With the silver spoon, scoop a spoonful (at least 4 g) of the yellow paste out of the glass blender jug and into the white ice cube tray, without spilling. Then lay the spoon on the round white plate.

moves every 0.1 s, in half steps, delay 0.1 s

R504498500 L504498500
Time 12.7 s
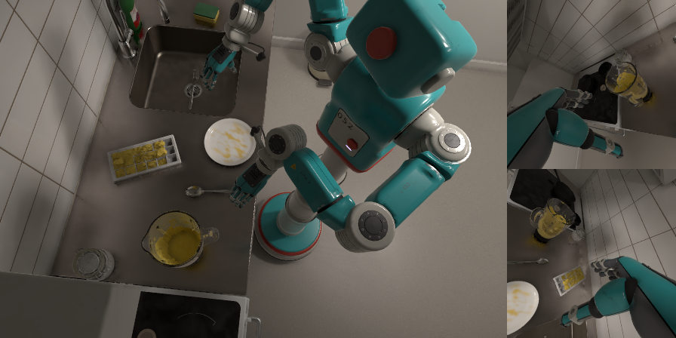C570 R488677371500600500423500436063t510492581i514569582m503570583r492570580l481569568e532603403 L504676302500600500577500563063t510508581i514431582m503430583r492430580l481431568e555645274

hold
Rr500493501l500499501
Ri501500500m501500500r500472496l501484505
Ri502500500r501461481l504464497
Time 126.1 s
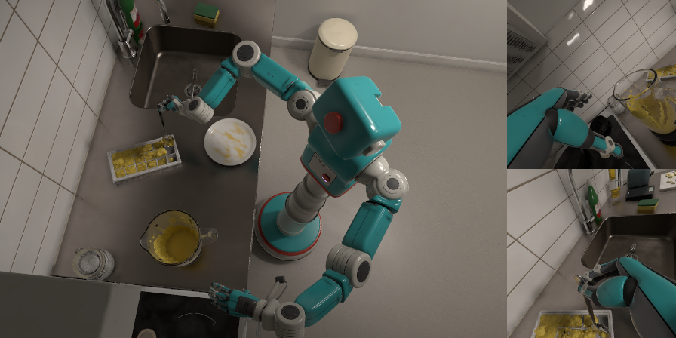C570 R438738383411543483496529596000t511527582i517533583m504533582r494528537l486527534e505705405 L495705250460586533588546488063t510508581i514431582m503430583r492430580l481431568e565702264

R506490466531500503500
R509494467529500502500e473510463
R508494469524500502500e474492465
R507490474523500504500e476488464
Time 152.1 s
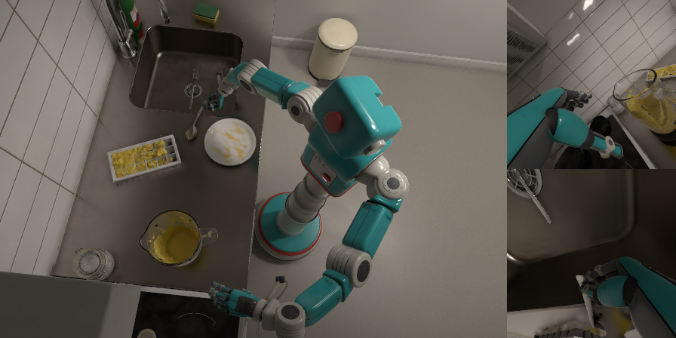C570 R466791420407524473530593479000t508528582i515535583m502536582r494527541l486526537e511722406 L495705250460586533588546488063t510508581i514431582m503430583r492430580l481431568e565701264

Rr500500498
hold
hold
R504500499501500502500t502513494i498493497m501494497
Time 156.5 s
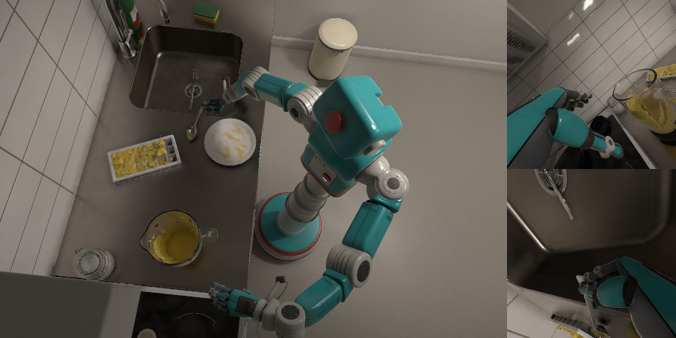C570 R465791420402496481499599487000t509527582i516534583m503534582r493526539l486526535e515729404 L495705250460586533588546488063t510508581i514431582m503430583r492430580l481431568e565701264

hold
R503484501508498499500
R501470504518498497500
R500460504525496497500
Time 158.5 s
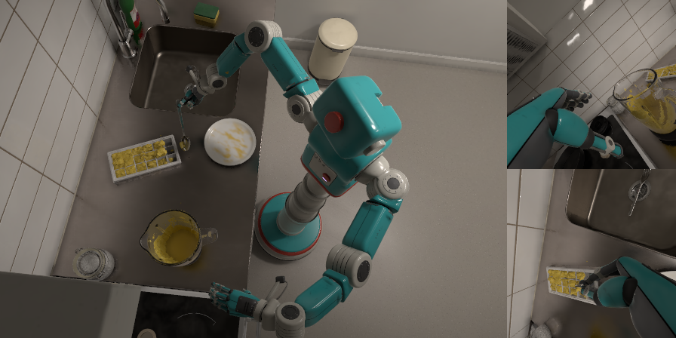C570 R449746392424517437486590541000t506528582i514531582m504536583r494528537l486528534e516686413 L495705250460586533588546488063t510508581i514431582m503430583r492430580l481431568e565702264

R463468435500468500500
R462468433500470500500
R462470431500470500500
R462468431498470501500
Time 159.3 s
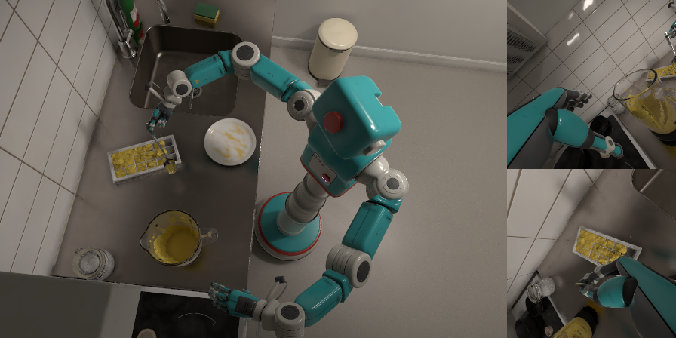C570 R432731362459517410469590531000t507527582i514531582m505536583r494528537l486528534e504704404 L495705250460586533588546488063t510508581i514431582m503430583r492430580l481431568e565702264

R503424450503494503500
R509420454503498503500
R509420456503500503500
R509420456503500503500
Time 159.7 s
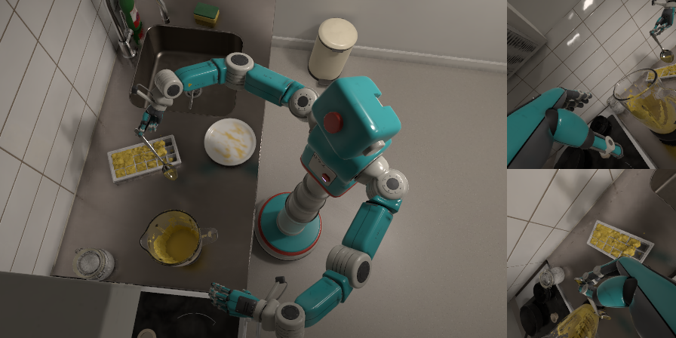C570 R431714350464519409466588532000t510527582i517532583m504535582r494528537l486528534e498704395 L495705250460586533588546488063t510508581i514431582m503430583r492430580l481431568e566702264

R509420456503500503500
R510424453503500503500
R512430446503498503500
R516444434
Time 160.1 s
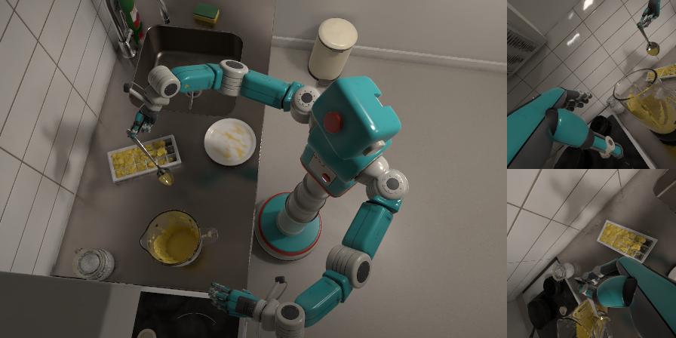C570 R432698340464522409464587535000t510527582i517532583m504535582r494528537l486528534e493699385 L495705250460586533588546488063t510508581i514431582m503430583r492430580l481431568e566702264

R521460424503498501500
R523478417504498499500
R524488414
R525494412503498497500
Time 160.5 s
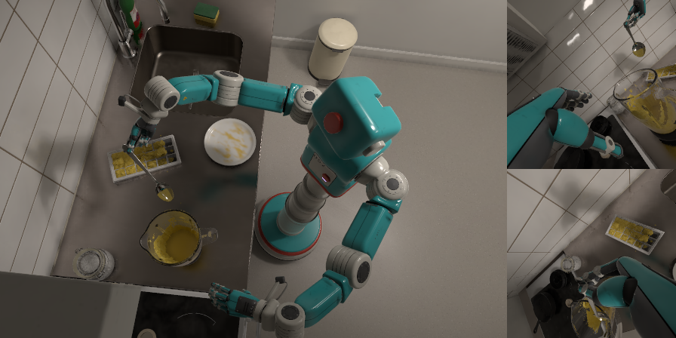C570 R434691326465524409464586536000t510527582i517532583m504535582r494528537l486528534e492695376 L495705250460586533588546488063t510508581i514431582m503430583r492430580l481431568e566702264

R526494414
R524494421501498497500t507526484i495489494m499485490
R522496432502498499500
R517496449502498499500
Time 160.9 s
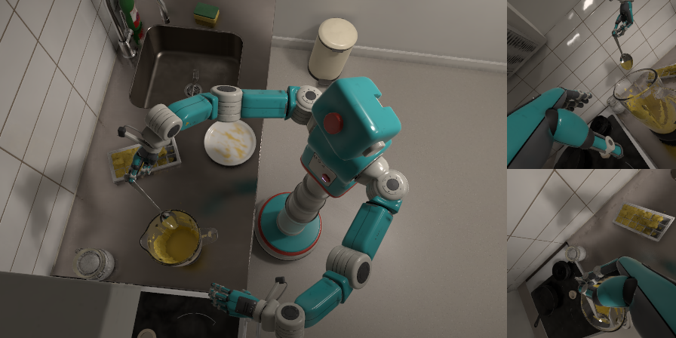C570 R438690307467526409465586538000t510527582i517533583m504535582r494528537l486528534e492691362 L495705250460586533588546488063t510508581i514431582m503430583r492430580l481431568e566702264

R513498467
R512498485m499486491
R508500497
hold
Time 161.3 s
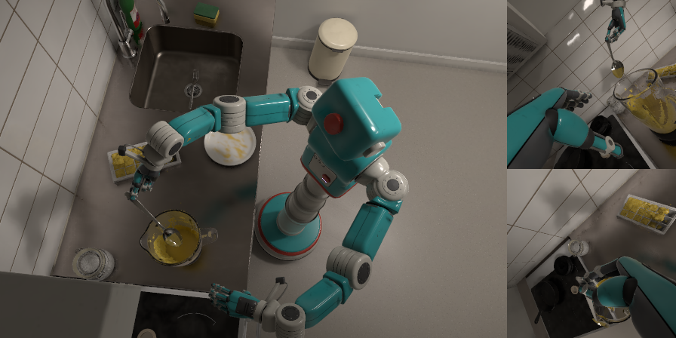C570 R440689298468527409465585538000t510527582i515533583m504534582r494528537l486528534e494688354 L495705250460586533588546488063t510508581i514431582m503430583r492430580l481431568e566702263

hold
hold
hold
R508500505
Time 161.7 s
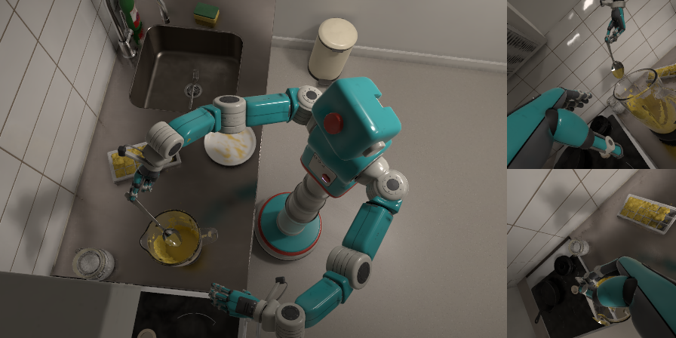C570 R440690298468527409465586538000t510527582i515533583m504535582r494528537l486528534e494688354 L495705250460586533588546488063t510508581i514431582m503430583r492430580l481431568e566702263

R509502507
hold
hold
R506500504
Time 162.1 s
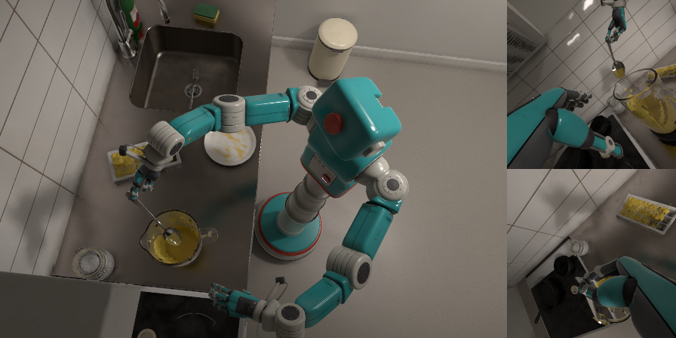C570 R440690299468527409465586538000t510527582i515533583m504535582r494528537l486528534e494689355 L495705250460586533588546488063t510508581i514431582m503430583r492430580l481431568e566702264

hold
R507504502502500499500
R511520496508498504500
R514536491512494510500
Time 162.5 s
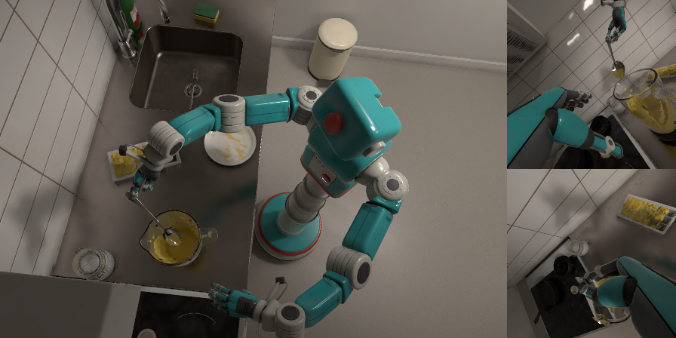C570 R440691299468528410465585539000t510527582i515533583m504534582r494528537l486528534e494690355 L495705250460586533588546488063t510508581i514431582m503430583r492430580l481431568e566702264

R514542491514492514500
R514542491514492516500
R517542487516490520500t507526485i497489495m498486490
R518540485517486523500
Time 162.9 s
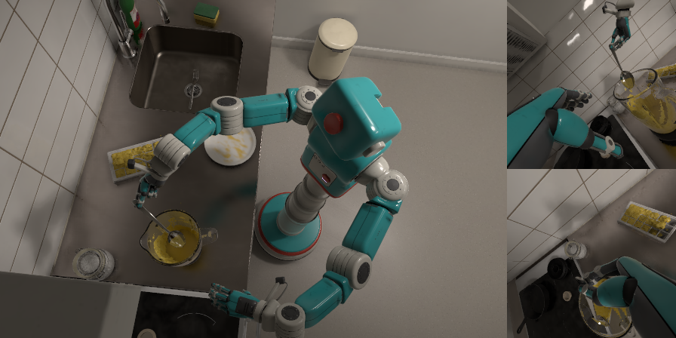C570 R442699296469534411455577545000t510527582i515533583m504534582r494528537l486528534e493694356 L495705250460586533588546488063t510508581i514431582m503430583r492430580l481431568e566702264

R519540482517484523500
R519542482515484524500
R518548485513484525500
R517550487513484525500
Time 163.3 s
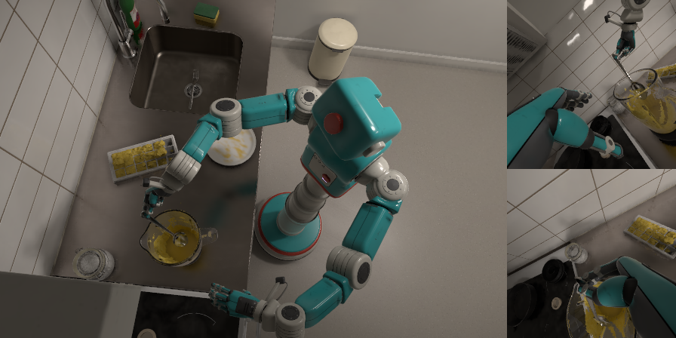C570 R446709291473540413436560548000t510527582i517533583m504534582r494528537l486528534e492701358 L495705250460586533588546488063t510508581i514431582m503430583r492430580l481431568e566702264

R515550484517484523500
R511550479520484520500
R509548473523486517500
R507548472525488514500
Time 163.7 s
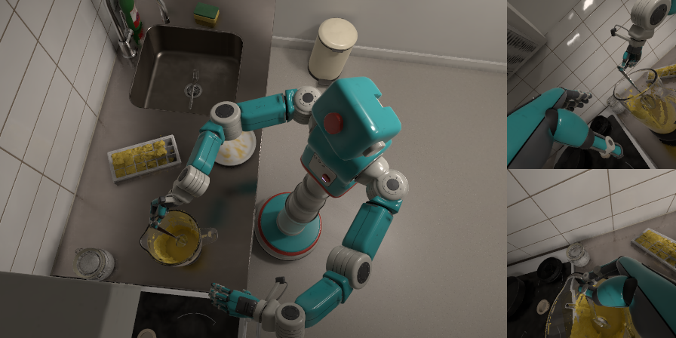C570 R447719288475546415423544546000t510527582i517533583m504534582r494528537l486528534e492705357 L495705250460586533588546488063t510508581i514431582m503430583r492430580l481431568e566702264

R507544478520490514500
R508538486514492514500
R509536495509496514500
R508534497506498511500
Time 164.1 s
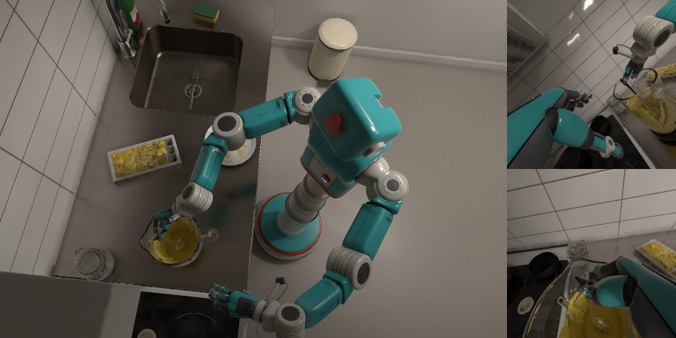C570 R448729282476556421416529545000t510527582i517533583m504534582r494528537l486528534e494707351 L495705250460586533588546488063t510508581i514431582m503430583r492430580l481431568e566702263

R506526498505500502500
R503518497502500493500
R504514499500500489500t505527484m498487492
R504512500500500487500
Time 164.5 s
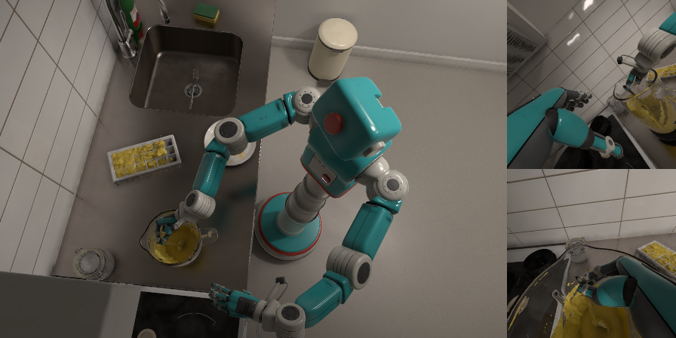C570 R448736281476559423415526546000t511527582i517533583m504534582r494528537l486528534e496710348 L495705250460586533588546488063t510508581i514431582m503430583r492430580l481431568e566702263

R505512496502502489500
R504514492505504490500
R505514490507504491500
R506510493505502492500
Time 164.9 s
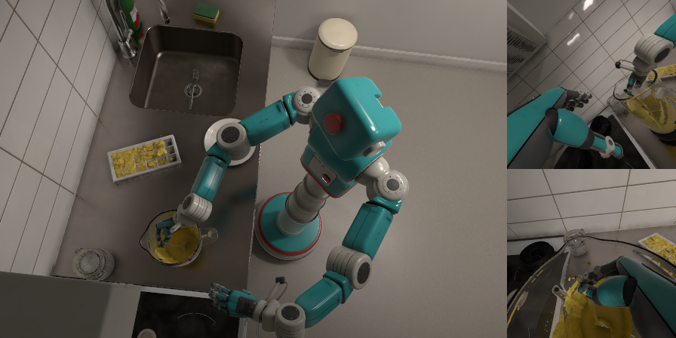C570 R449739279480562424418532547000t510527582i517533583m505534582r494528537l486528534e498710344 L495705250460586533588546488063t510508581i514431582m503430583r492430580l481431568e566702263

R508504499
R508500504502500499500
hold
hold
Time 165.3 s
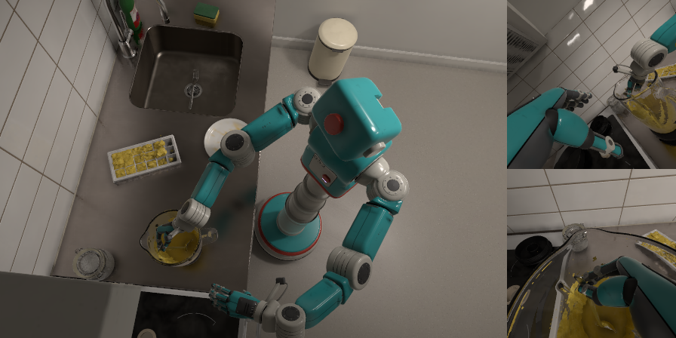C570 R449741277481565426419533549000t510527582i517533583m504534582r494528537l486528534e500709339 L495705250460586533588546488063t510508581i514431582m503430583r492430580l481431568e566702263

hold
hold
hold
hold
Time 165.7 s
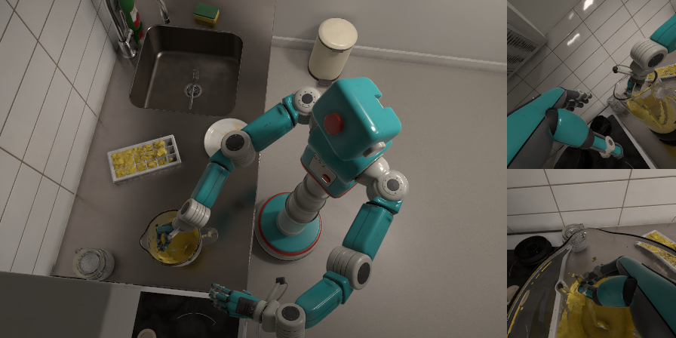C570 R449741277481565426419533549000t510527582i517533583m505534582r494528537l486528534e500709339 L495705250460586533588546488063t510508581i514431582m503430583r492430580l481431568e566702263

hold
hold
R505474519482498503500
R503448531467496504500
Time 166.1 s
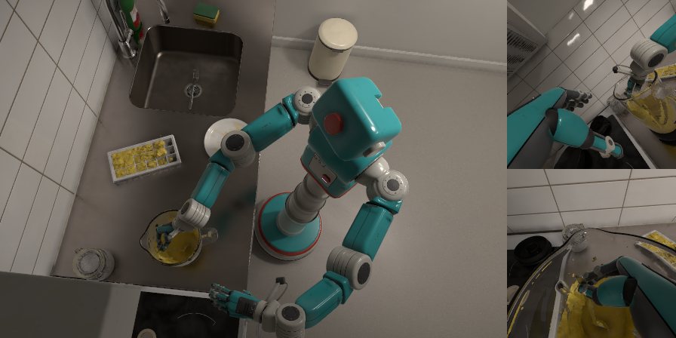C570 R449740277481564425419533548000t510527582i517533583m505534582r494528537l486528534e498709343 L495705250460586533588546488063t510508581i514431582m503430583r492430580l481431568e566702263

R495428534467498493500
R487420528476504481500
R480424527479510473500
R477434530478514470500
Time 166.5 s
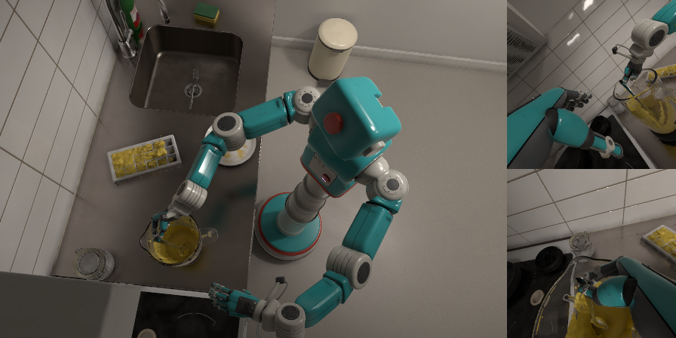C570 R446725283484547413423549541000t510527582i517533583m505534582r494528537l486528534e494705352 L495705250460586533588546488063t510508581i514431582m503430583r492430580l481431568e566702263

R477440536476516469500
R477442541476516470500
R480444544478518474500
R484448544481522477500
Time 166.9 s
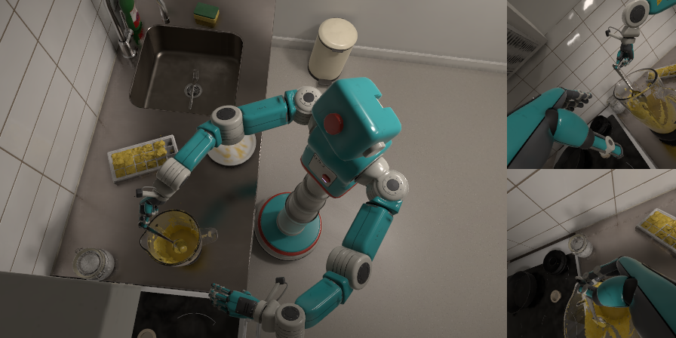C570 R440712290483536408441571539000t510527582i517533583m505535582r494528537l486528534e493699354 L495705250460586533588546488063t510508581i514431582m503430583r492430580l481431568e566702263

R491460544481526477500
R494472543481528477500
R499482539481526477500t508526484m498486491
R504490535484524480500
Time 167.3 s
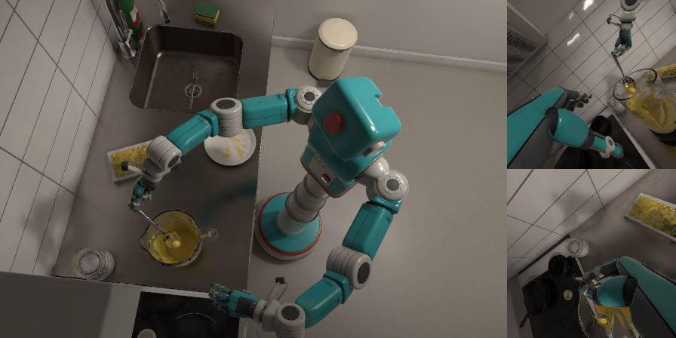C570 R436704299470526408462585537000t509527582i517533583m505535582r494528537l486528534e492696358 L495705250460586533588546488063t510508581i514431582m503430583r492430580l481431568e566702263

R506496521491516488500
hold
R507500502
hold
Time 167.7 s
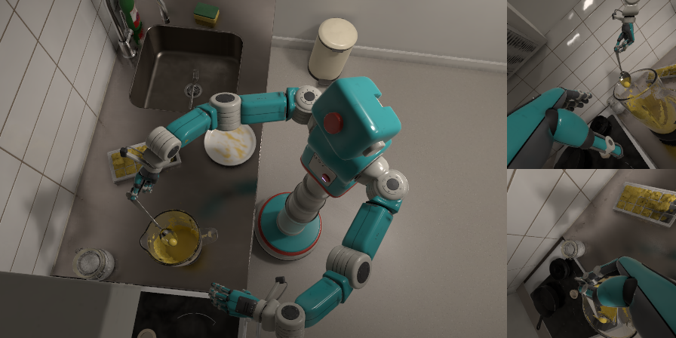C570 R436703302464524410471589535000t510527582i517533583m504535582r494528537l486528534e492697361 L495705250460586533588546488063t510508581i514431582m503430583r492430580l481431568e566702264

hold
hold
hold
R505498502
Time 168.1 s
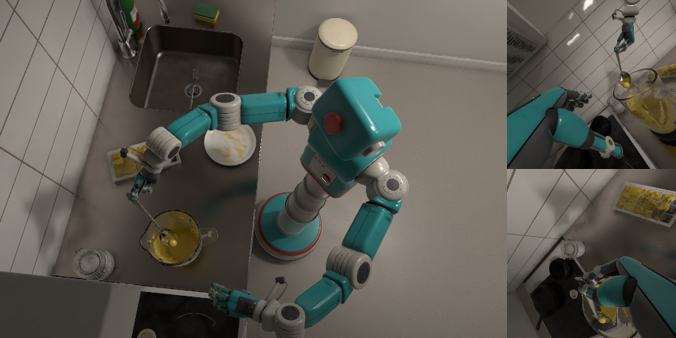C570 R436703302464524410471589535000t510527582i517533583m504535582r494528537l486528534e492697361 L495705250460586533588546488063t510508581i514431582m503430583r492430580l481431568e566702264

hold
hold
R507498502
hold
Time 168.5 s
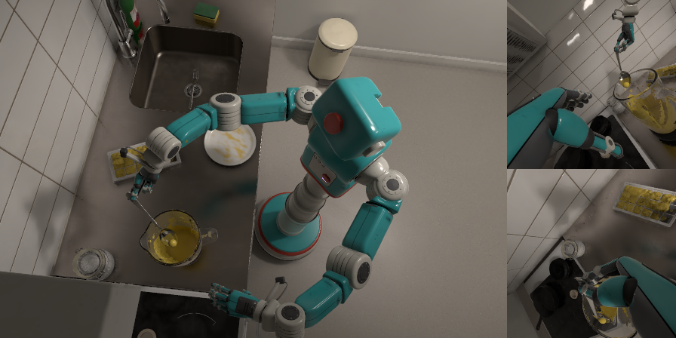C570 R436703302464524410471589535000t510527582i517533583m504535582r494528537l486528534e492697360 L495705250460586533588546488063t510508581i514431582m503430583r492430580l481431568e566702264

hold
hold
R507486512499502498500
R508470523499506498500
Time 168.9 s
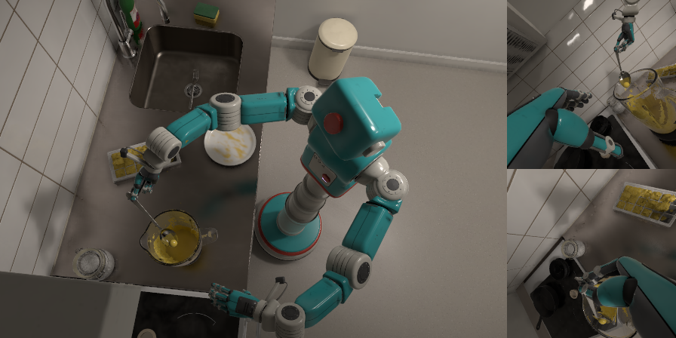C570 R436702302464524410472589535000t510527582i517533583m504535582r494528537l486528534e492696361 L495705250460586533588546488063t510508581i514431582m503430583r492430580l481431568e566702264

R510462533501508497500
R510464539501510497500
R510470543499512498500
R508480550499512498500
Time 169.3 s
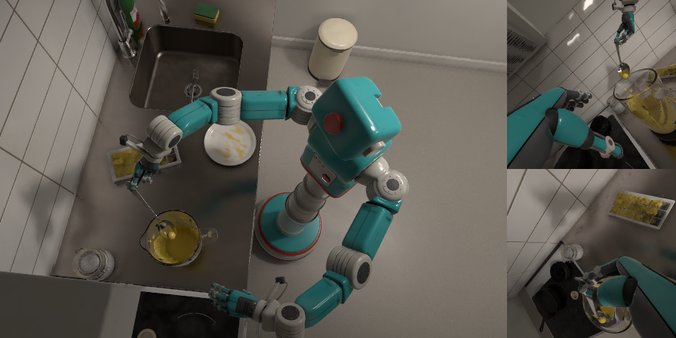C570 R437695309458525413475589537000t510527582i517533583m504535582r494528537l486528534e491693366 L495705250460586533588546488063t510508581i514431582m503430583r492430580l481431568e566702263

R505490564499514498500
R504500573499516498500
R503506578500516500500
R503508578500516500500
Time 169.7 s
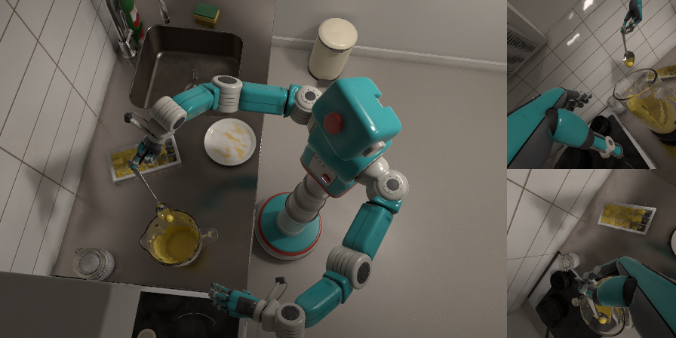C570 R437694323449525418481590539000t510527582i517533583m504535582r494528537l486528534e492695377 L495705250460586533588546488063t510508581i514431582m503430583r492430580l481431568e566702264

R503512578500516500500
R504518575502516499500
R504526573502516499500
R503532571500514500500
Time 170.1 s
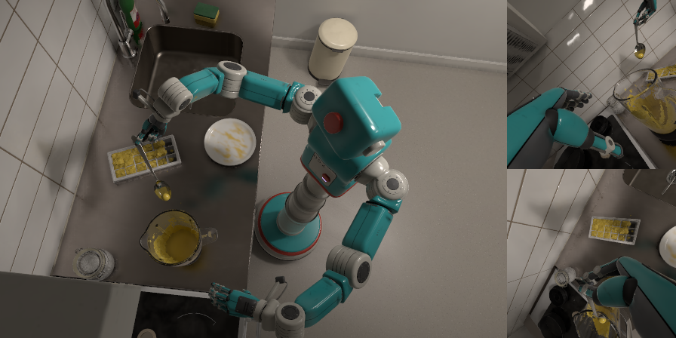C570 R437696338441526423485590542000t510527582i517533583m504535582r494528537l486528534e494697387 L495705250460586533588546488063t510508581i514431582m503430583r492430580l481431568e566702264

R504538569501514502500
R504544567503514501500
R504546567503512501500
R504546567503512501500
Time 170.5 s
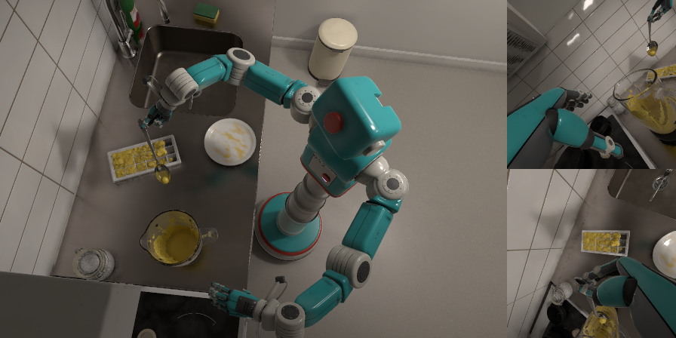C570 R437706355432526431489589544000t510527582i517533583m504535582r494528537l486528534e502700402 L495705250460586533588546488063t510508581i514431582m503430583r492430580l481431568e565702264

R505546566503512501500
R503546565502512499500
R503548565502512499500
R504548567503512501500
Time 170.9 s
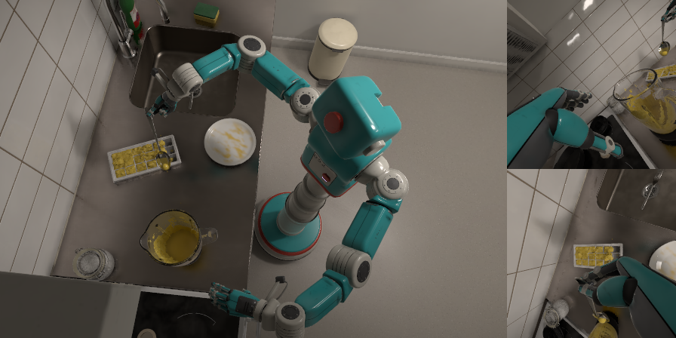C570 R436715367427527437492588546000t510527582i517533583m504535582r494528537l486528534e508699408 L495705250460586533588546488063t510508581i514431582m503430583r492430580l481431568e565702264

R505546564504512500500
R503546561504514500500
R502546552507512502500
R503544544510510503500
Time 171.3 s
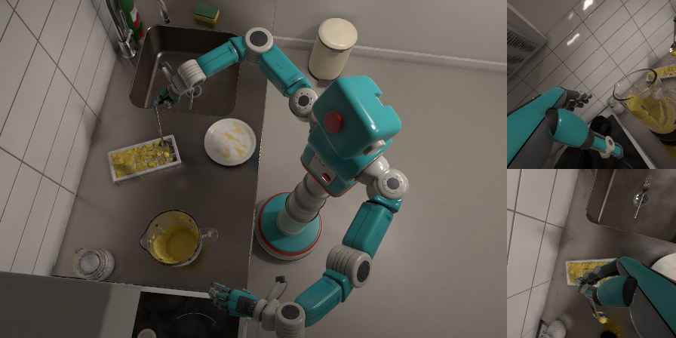C570 R436727383421528446497587550000t510527582i517533583m504535582r494528537l486528534e514696413 L495705250460586533588546488063t510508581i514431582m503430583r492430580l481431568e565702264

R503544537512510504500
R502546533516510503500
R503546531518510502500
R503544526516508503500
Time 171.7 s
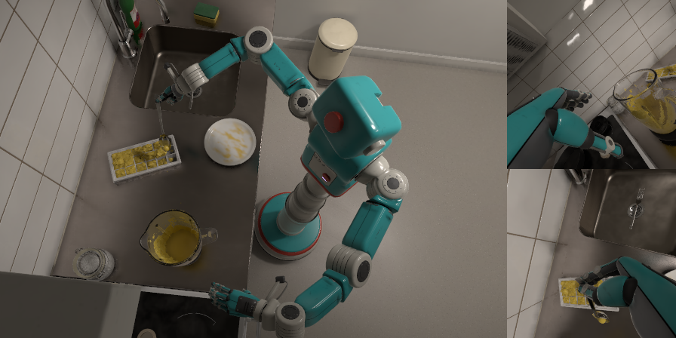C570 R436737391417531455499581558000t510527582i517533583m504535582r494528537l486528534e513697413 L495705250460586533588546488063t510508581i514431582m503430583r492430580l481431568e565702264

R501536521513506501500
R504526516509506501500
R505512507505504502500
hold
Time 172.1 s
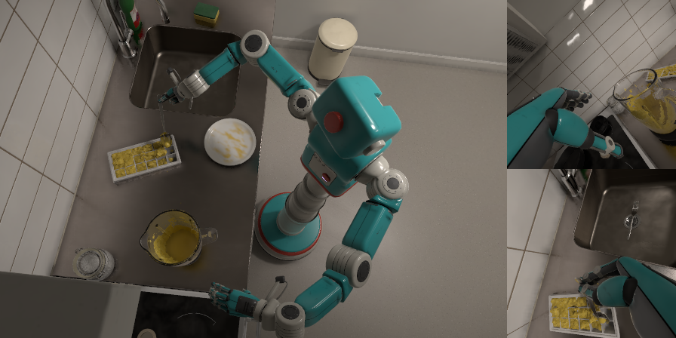C570 R436745396414534461501576565000t510527582i517533583m504535582r494528537l486528534e512698412 L495705250460586533588546488063t510508581i514431582m503430583r492430580l481431568e565702264

R504498500
hold
R504498499502500499500
R503494497509500501500
